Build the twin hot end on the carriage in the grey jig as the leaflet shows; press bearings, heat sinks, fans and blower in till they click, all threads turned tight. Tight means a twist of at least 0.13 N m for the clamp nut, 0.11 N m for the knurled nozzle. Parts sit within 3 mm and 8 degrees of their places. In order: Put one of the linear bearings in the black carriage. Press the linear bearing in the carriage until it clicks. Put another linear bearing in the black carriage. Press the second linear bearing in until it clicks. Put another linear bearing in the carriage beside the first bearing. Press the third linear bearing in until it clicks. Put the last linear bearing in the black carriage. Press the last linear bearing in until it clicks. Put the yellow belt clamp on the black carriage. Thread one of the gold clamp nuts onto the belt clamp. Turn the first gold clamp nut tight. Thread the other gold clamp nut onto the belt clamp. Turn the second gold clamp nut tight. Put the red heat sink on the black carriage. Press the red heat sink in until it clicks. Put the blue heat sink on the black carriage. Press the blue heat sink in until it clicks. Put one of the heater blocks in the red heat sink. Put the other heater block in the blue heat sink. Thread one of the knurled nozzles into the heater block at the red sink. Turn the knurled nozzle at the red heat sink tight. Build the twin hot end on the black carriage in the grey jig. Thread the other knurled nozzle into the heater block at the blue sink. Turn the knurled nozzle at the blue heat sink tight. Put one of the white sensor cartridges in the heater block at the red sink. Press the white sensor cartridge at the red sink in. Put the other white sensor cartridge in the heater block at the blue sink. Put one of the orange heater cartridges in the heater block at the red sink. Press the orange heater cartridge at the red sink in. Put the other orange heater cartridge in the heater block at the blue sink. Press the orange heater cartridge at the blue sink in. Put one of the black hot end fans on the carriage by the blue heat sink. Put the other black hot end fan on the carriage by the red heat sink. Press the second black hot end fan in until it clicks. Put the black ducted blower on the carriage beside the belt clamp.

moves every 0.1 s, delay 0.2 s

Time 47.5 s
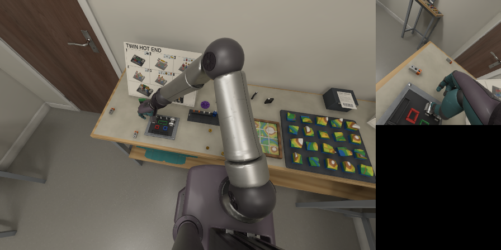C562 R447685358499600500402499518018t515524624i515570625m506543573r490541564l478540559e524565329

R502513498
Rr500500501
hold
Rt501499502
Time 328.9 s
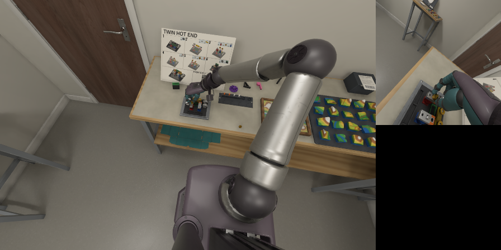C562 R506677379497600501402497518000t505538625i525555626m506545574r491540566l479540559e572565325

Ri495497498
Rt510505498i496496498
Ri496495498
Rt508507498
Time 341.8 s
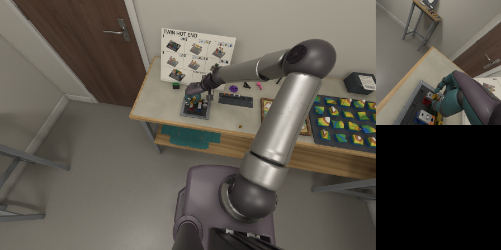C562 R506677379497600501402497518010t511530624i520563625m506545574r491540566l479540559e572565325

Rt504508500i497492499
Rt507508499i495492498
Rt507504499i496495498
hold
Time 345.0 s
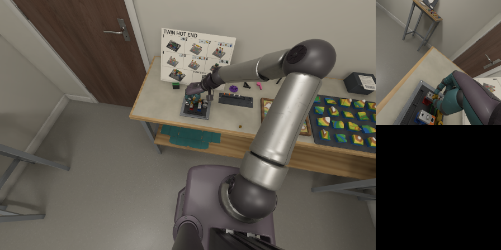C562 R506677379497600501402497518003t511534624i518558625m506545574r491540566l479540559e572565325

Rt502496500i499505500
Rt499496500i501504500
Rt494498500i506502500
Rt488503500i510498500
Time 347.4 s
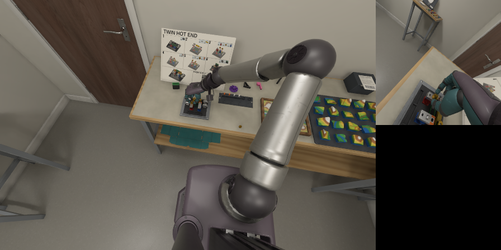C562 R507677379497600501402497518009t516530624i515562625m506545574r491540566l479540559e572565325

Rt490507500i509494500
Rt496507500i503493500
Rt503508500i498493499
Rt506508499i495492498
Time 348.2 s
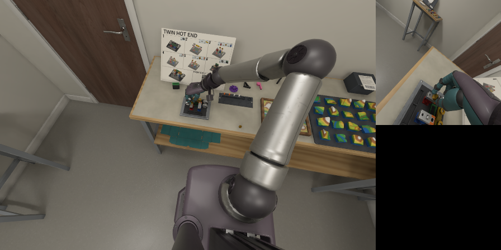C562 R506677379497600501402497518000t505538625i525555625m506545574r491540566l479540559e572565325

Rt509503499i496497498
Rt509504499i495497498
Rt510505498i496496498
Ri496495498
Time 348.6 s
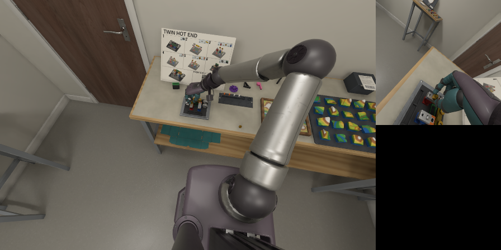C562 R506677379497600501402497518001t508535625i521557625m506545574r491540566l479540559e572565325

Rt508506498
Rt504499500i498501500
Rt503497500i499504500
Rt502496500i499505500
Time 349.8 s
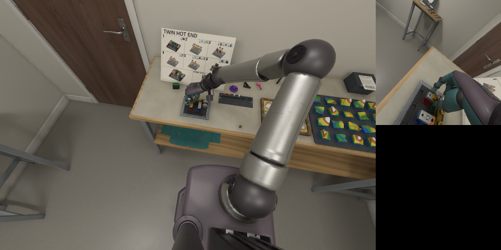C562 R506677379497600501402497518002t503535625i529558626m506545574r491540566l479540559e572565325

Rt506504500i496496499
Rt506503500i497497499
Rt507503499i497497498
Rt508503499i496497498
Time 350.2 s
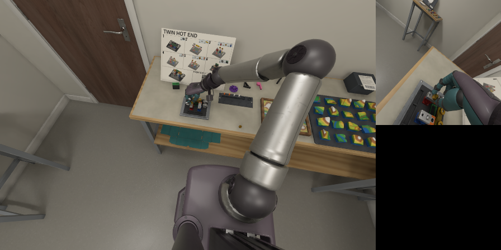C562 R506677379497600501402497518000t505538625i525554625m506545574r491540566l479540559e572565325

Rt509504498i495497498
Rt509504498i495497498
Rt509506498i496496498
Rt508507498
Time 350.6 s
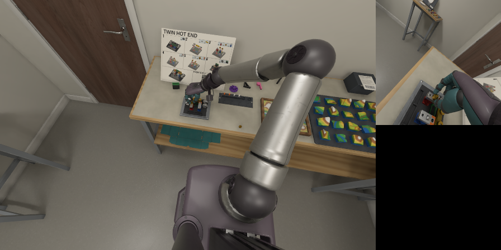C562 R506677379497600501402497518002t508535625i520557625m506545574r491540566l479540559e572565325

Rt507507498
Rt504498500i499503500
Rt503496500i499505500
Rt500496500
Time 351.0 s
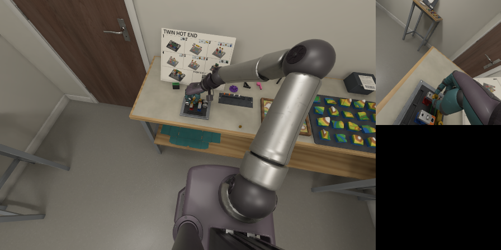C562 R506677379497600501402497518004t514533624i517559625m506545574r491540566l479540559e572565325

Rt495498500i505503500
Rt489502500i509499500
Rt487505500i512495500
Rt491507500i508493500
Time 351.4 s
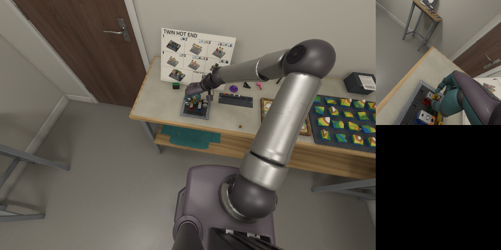C562 R506677379497600501402497518010t513529625i518563625m506545574r491540566l479540559e572565325

Rt498507500i503493500
Rt504508499i497492499
Rt507508499i495492498
Rt507505500i496495499
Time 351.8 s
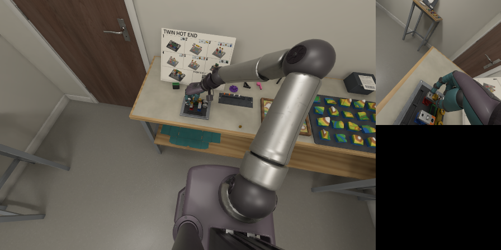C562 R506677379497600501402497518000t503536625i528556625m506545574r491540566l479540559e572565325

Ri497497499
Rt507503499i497497498
Rt507503499i496497498
Rt509503498i496497498
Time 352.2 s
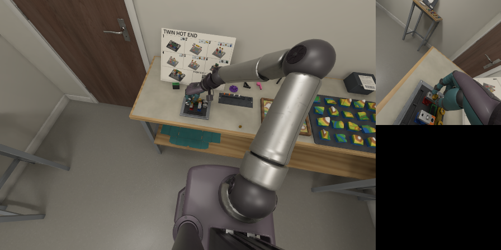C562 R506677379497600501402497518000t505537625i524555626m506545574r491540566l479540559e572565325

Rt509504498i495497498
Rt509505498i495496498
Rt508506498
Rt507507498
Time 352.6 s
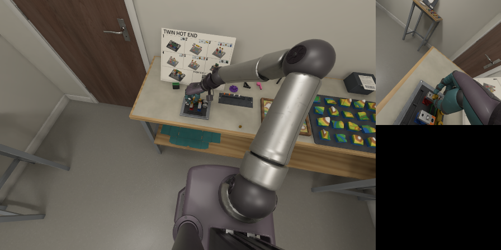C562 R506677379497600501402497518003t510534624i519558625m506545574r491540566l479540559e572565325

Rt504500500i499502500
Rt503497500i499505500
Rt502496500i499505500
Rt497497500i502503500
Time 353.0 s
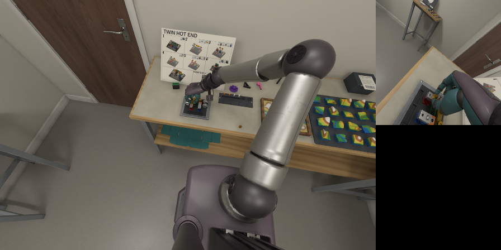C562 R506677379497600501402497518005t515532625i516560625m506545574r491540566l479540559e572565325

Rt491500500i508500500
Rt487504500i512496500
Rt489506500i511494500
Rt495507500i505494500
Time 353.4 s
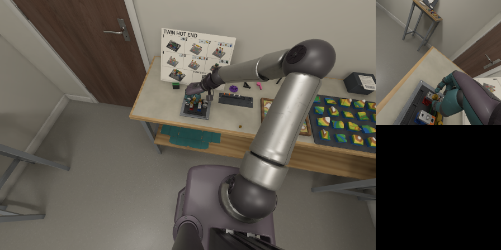C562 R506677379497600501402497518010t513529625i518563625m506545574r491540566l479540559e572565325

Rt502508499i499493499
Rt506509499i495492498
Rt507505500
Ri497496499
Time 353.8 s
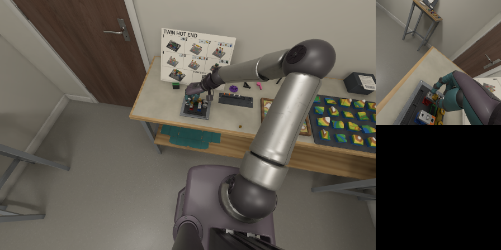C562 R506677379497600501402497518000t504537624i527555625m506545574r491540566l479540559e572565325

Rt506503499i497497499
Rt507503499i496497499
Rt508503498i496497498
Rt509504498i496497498
Rt510505498i496496498
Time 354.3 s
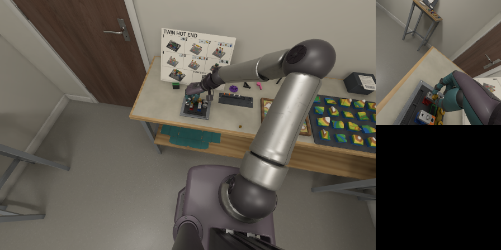C562 R506677379497600501402497518000t506537624i523555625m506545574r491540566l479540559e572565325

R501499499i495496498
Rt508507498
Rt505500500i498501500
Rt503498500i499503500
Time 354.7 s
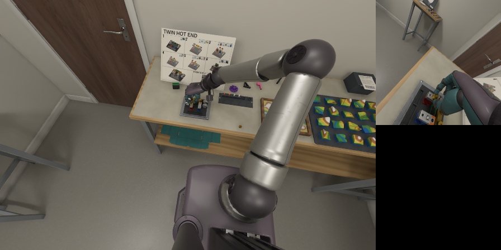C562 R506677379497600501402497518003t511534624i519558625m506545574r491540566l479540559e572565325

Rt502496500i499505500
Rt499496500i501504500
Rt493498500i506502500
Rt489503500i511498500
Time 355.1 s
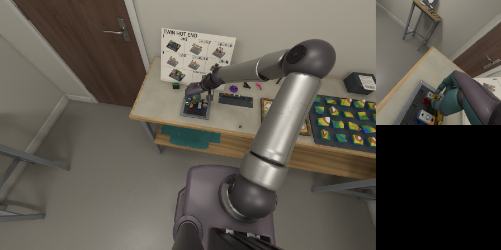C562 R506677379497600501402497518006t516532625i515561625m506545574r491540566l479540559e572565325

Rt488506500i512494500
Rt492507500i507493500
Rt499507499i501493499
Rt504508499i496492498
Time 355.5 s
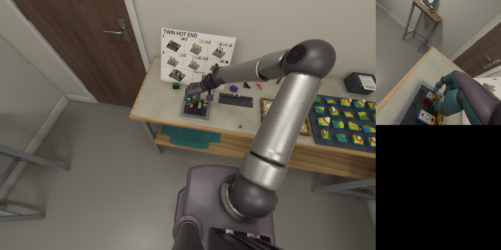C562 R506677379497600501402497518007t506531625i526561625m506545574r491540566l479540559e572565325

Rt507508499i495492498
Rt506504500i496496499
Rt506504500
Rt507503499i497497498
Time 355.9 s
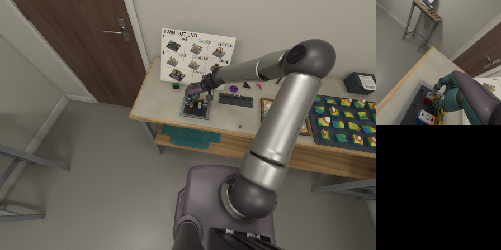C562 R506677379497600501402497518000t505538624i526554625m506545574r491540566l479540559e572565325

Rt508503499i497497498
Rt509503498i496497498
Rt509504499i495496499
Rt509505498i495496498
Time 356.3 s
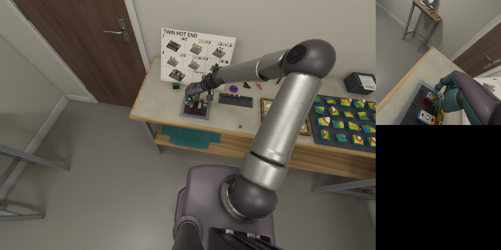C562 R506677379497600501402497518000t507536624i523556625m506545574r491540566l479540559e572565325

Rt508506498
Rt507507498
Rt504499500i499502500
Rt503496500i499505500
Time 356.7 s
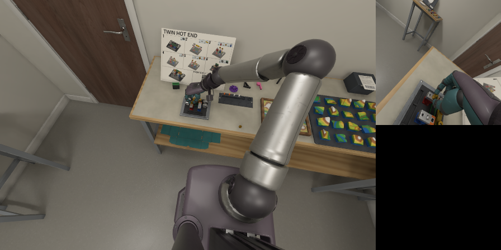C562 R506677379497600501402497518004t512533624i517559625m506545574r491540566l479540559e572565325

Rt501495500
Rt496497500i504503500
Rt490501500i509499500
Rt487505500i512495500
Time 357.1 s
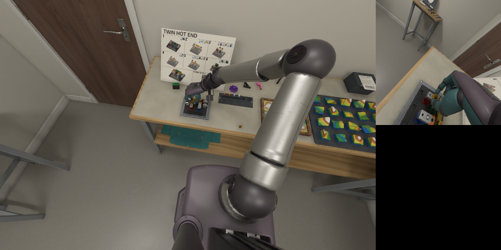C562 R506677379497600501402497518009t516530624i516563625m506545574r491540566l479540559e572565325

Rt490507500i509493500
Rt496507500i503493500
Rt503508500i498493499
Rt506508499i495492498
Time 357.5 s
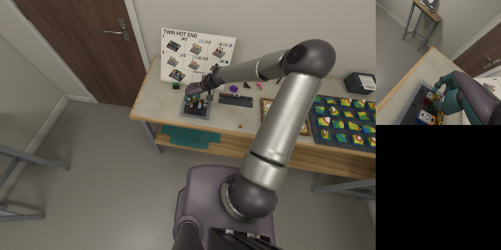C562 R506677379497600501402497518005t504533625i527559625m506545574r491540566l479540559e572565325

Rt507505500i496495499
hold
Rt506503499i497497498
Rt507503499i496497498
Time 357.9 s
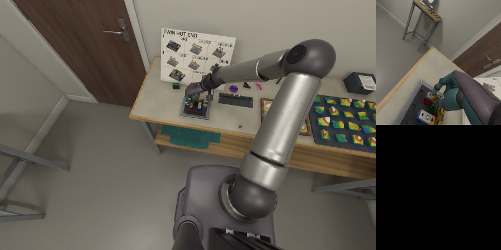C562 R506677379497600501402497518000t505538625i526554625m506545574r491540566l479540559e572565325

Rt508503498i495497498
Rt509504498i495497498
Rt510505498i496496498
Ri497495498
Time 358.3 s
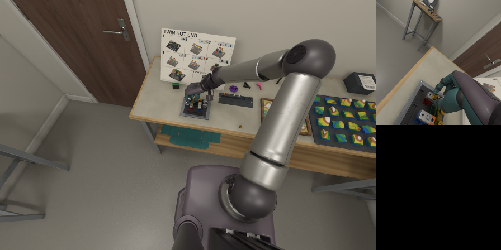C562 R506677379497600501402497518001t508535624i521557625m506545574r491540566l479540559e572565325

Rt508507498
Rt504500500i498501500
Rt503497500i499504500
Rt502496500i499505500
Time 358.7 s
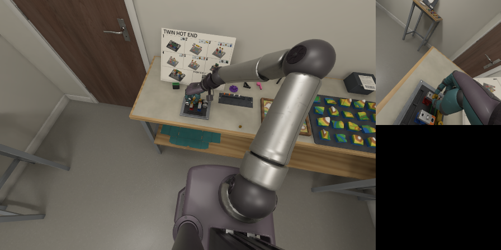C562 R506677379497600501402497518004t514533624i517559625m506545574r491540566l479540559e572565325

Rt498497500i502504500
Rt492499500i507501500
Rt487503500i511497500
Rt488506500i511494500
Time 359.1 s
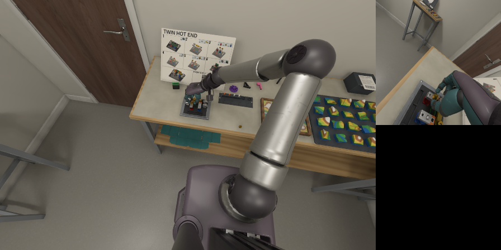C562 R506677379497600501402497518010t515530625i517564625m506545574r491540566l479540559e572565325

Rt494507500i506493500
Rt501508499i500493499
Rt506508499i496492498
Rt506507499i495492498
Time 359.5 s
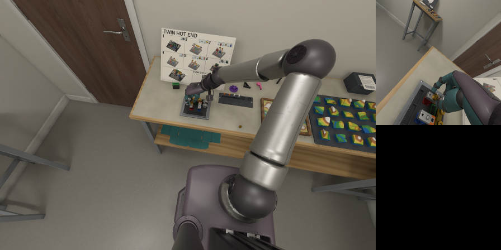C562 R506677379497600501402497518002t503535625i529558626m506545574r491540566l479540559e572565325

Rt506504500i496496499
hold
Rt507503499i497497498
Rt508503499i496497498
